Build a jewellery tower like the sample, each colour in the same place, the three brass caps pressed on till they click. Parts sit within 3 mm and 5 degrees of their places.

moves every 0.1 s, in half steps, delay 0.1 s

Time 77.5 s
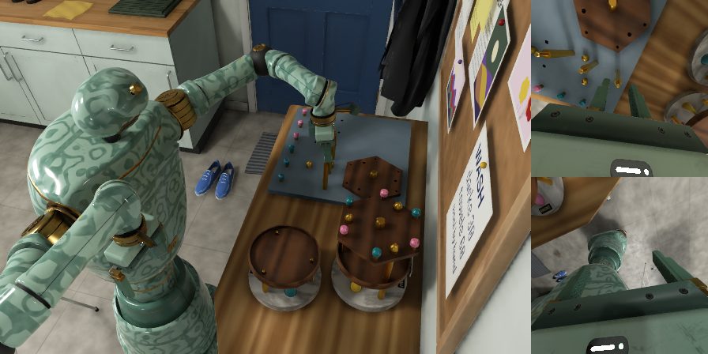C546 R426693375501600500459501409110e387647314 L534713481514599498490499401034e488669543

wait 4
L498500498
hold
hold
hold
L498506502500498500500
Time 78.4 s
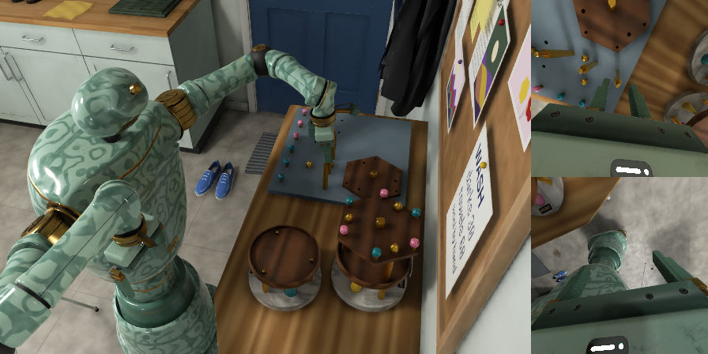C546 R426693375501600500459501409110e387647314 L533713480514599498490499401034e488669543

L496518504
L496540504
L498558502
L498566500
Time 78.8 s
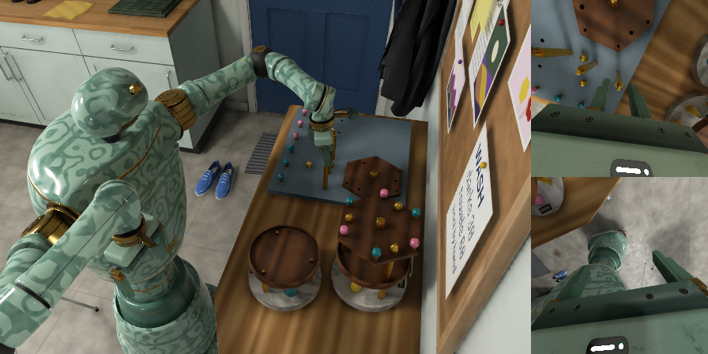C546 R426693375501600500459501409110e387647314 L533719481514599498491500400034e488671543

L498562500
L498546500
L498530500500500500500
L498514500
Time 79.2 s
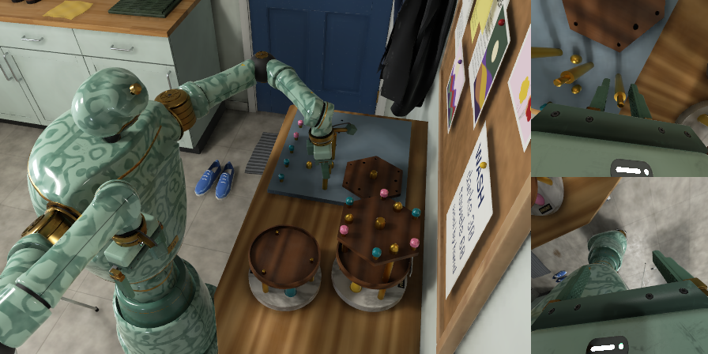C546 R426693375501600500459501409110e387647314 L533731481514599498491500400034e488675544

hold
hold
L500498500500500500466
hold
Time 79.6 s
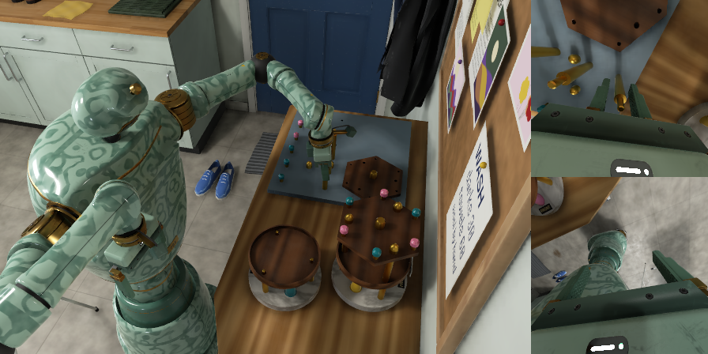C546 R426693375501600500459501409110e387647314 L533732481514599498491500400020e488676544

hold
hold
L500496500
L500484500
L498470498
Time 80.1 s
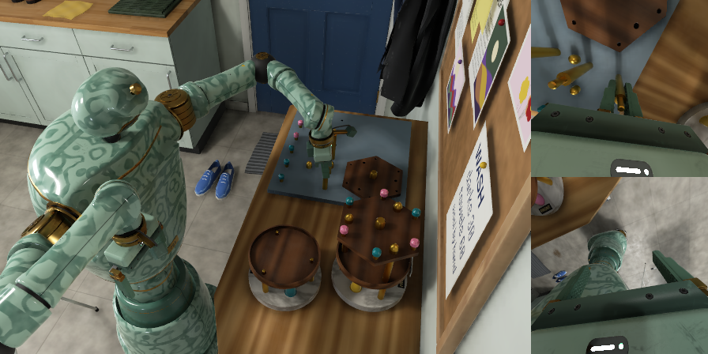C546 R426693375501600500459501409110e387647314 L533732481514599498491500400015e488676544

L495462490
L492460477
L487452449
L481446425
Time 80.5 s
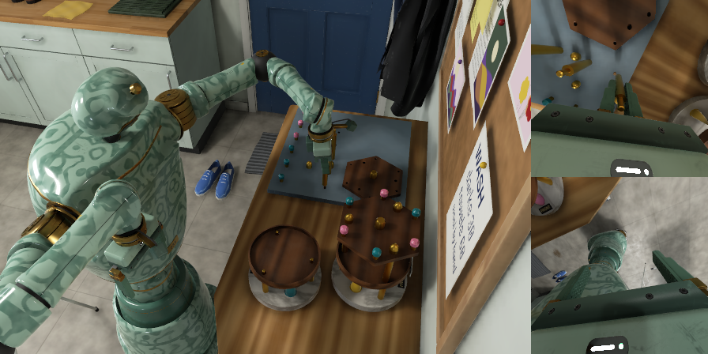C546 R426693375501600500459500409110e387647314 L532724477514599498491500400015e489673542

L475442408
L474444402
L474448402
L474450400
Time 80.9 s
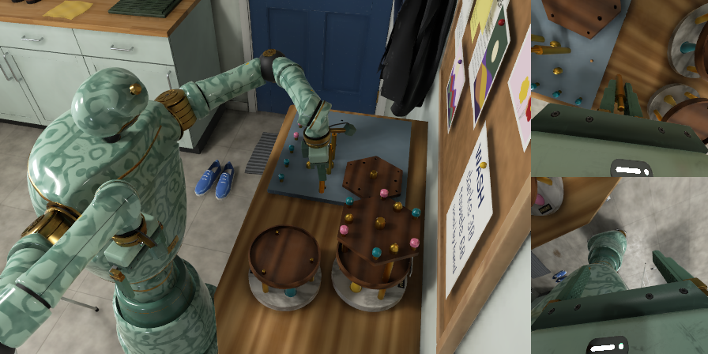C546 R426693375501600500459500409110e387647314 L527712458514599499491500400015e496666529

L474458398
L474466394
L476476392
L477484390
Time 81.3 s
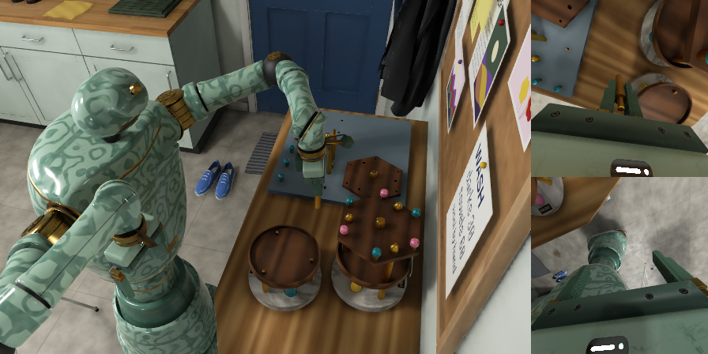C546 R426693375501600500459500409110e387647314 L521704434513599499491501400015e500656505

L479494389
L481498389
L484502393
L487506403498502500500e485512405
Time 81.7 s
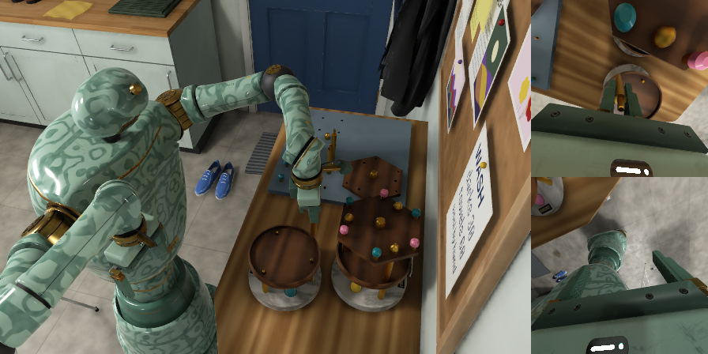C546 R426693375501600500459500409110e387647314 L517703411514599500491501400015e499654482

L491508427e487516429
L493508452e491516453
L498506480e496508480
hold
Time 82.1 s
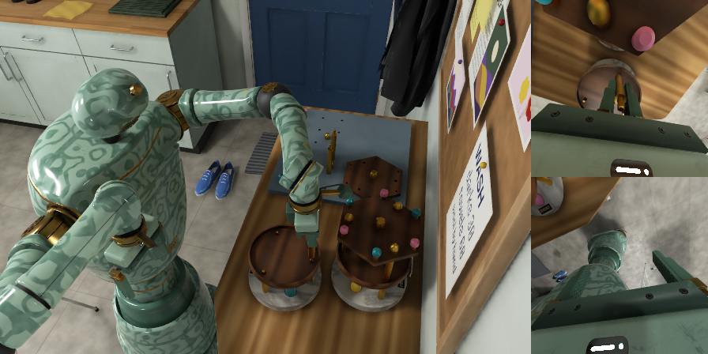C546 R426693375501600500459501409110e387647314 L516705399514599499490500400015e497656471

hold
hold
hold
hold
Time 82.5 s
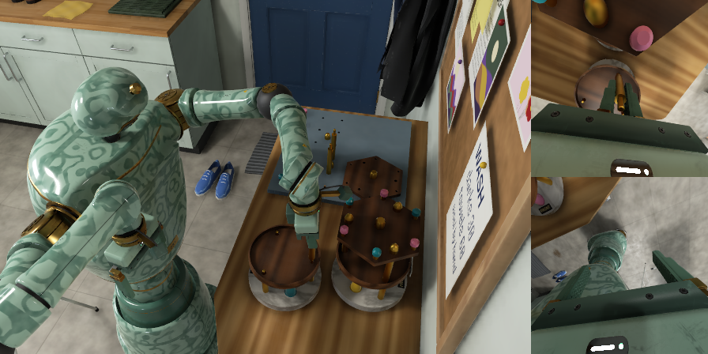C546 R426693375501600500459501409110e387647314 L516705399514599499490500400015e497656471

hold
L500498502
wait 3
L498506502
L498514502500500498500
L500518502
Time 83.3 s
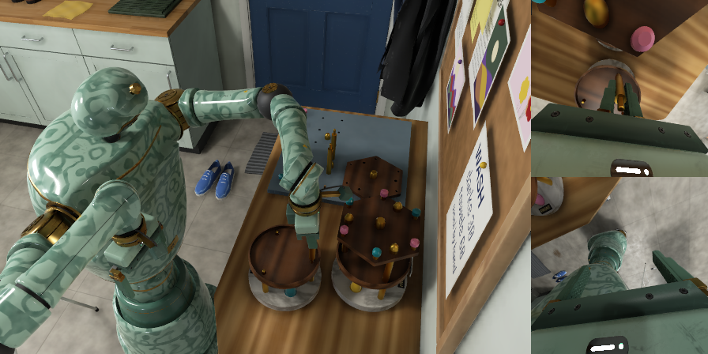C546 R426693375501600500459501409110e387647314 L516706399514599499490500400015e497657471

L500516502
L498516502
L498514500
L500508500
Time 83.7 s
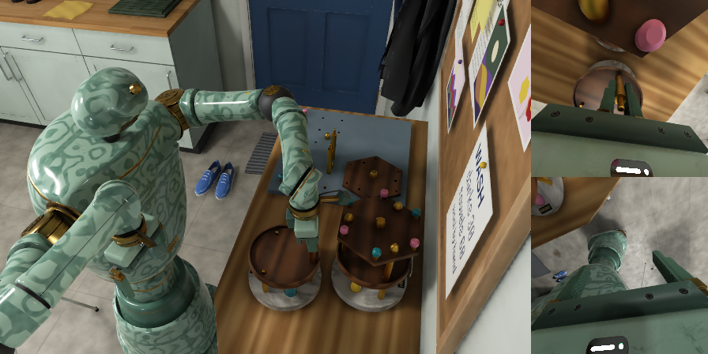C546 R426693375501600500459501409110e387647314 L516710400514599499490500400015e498659472

hold
hold
L500504500500500500519
hold
hold
